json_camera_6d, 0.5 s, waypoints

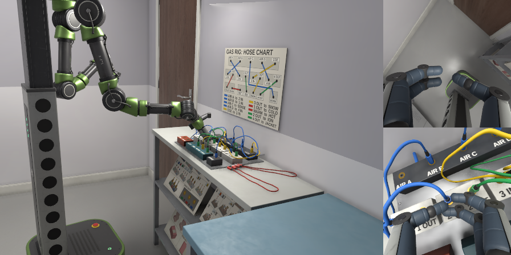R 94 61 1582, 56 76 34, 13 32 -94, 0, tips 0 -7 127, 12 14 132, -12 -2 126. L -522 -223 1962, -13 83 55, 86 37 -35, 16, tips 0 17 130, 12 -16 131, -12 -16 130. Base. Camera 1334, 3 -97 -24
{"right": {"position": [0.094, 0.061, 1.582], "rotation": [0.820, -0.566, -0.084, 0.126, 0.322, -0.938], "gripper": 0.000, "thumb": [0.000, -0.007, 0.127], "index": [0.012, 0.014, 0.132], "middle": [-0.012, -0.002, 0.126]}, "left": {"position": [-0.522, -0.223, 1.962], "rotation": [0.494, -0.428, 0.757, 0.860, 0.366, -0.354], "gripper": 0.016, "thumb": [0.000, 0.017, 0.130], "index": [0.012, -0.016, 0.131], "middle": [-0.012, -0.016, 0.130]}, "base": [0.000, 0.000, 0.000]}

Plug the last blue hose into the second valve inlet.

{"right": {"position": [0.091, 0.069, 1.581], "rotation": [0.826, -0.558, -0.081, 0.126, 0.322, -0.938], "gripper": 0.000, "thumb": [0.000, 0.011, 0.113], "index": [0.012, -0.009, 0.117], "middle": [-0.012, -0.011, 0.120]}, "left": {"position": [-0.521, -0.223, 1.962], "rotation": [0.494, -0.427, 0.757, 0.860, 0.367, -0.354], "gripper": 0.016, "thumb": [0.000, 0.018, 0.130], "index": [0.012, -0.016, 0.131], "middle": [-0.012, -0.015, 0.131]}, "base": [0.000, 0.000, 0.000]}
